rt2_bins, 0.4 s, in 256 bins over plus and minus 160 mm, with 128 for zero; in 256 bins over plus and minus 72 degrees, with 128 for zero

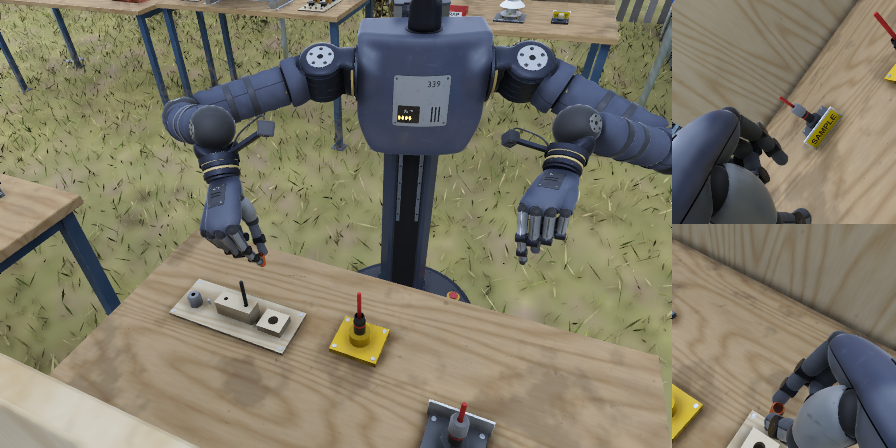R 557 -279 194, 5 40 -92, 99 -12 1, 1, tips 15 34 124, 16 57 125, 7 44 63, -10 41 57, -22 41 52. L 511 168 184, 37 -1 -93, -77 56 -31, 28, tips 15 -17 125, 15 -76 125, 6 -43 74, -10 -40 66, -21 -39 59. Base. Camera 1086 -73 705, -77 -11 -64, -10 99 -4

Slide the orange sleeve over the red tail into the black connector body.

0 138 205 124 128 128 128 254 128 128 128 128 128 128 128 129 128 128 128 128 128 129 127 128 128 128 128 128 128 181 128 128 128 128 128 128 128 128 128 128 128 128 128 128 128 128 128 128
